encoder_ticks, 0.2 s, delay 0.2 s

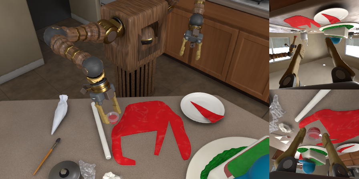R joints 172 70 8 86 -68 -71 -8, 452 -565 135, 33 3 -94, -12 99 0, 50. L joints 148 12 35 124 -43 25 13, 447 -55 173, 44 -80 -41, 80 56 -22, 64. Torso joints 363. Camera 1001 -973 845, -54 53 -65, 71 71 -1
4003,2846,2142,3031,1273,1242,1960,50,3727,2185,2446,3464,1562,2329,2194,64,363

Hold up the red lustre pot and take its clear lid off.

4002,2734,2168,3183,1337,1309,2081,44,3599,2003,2517,3310,1594,2508,2104,64,363
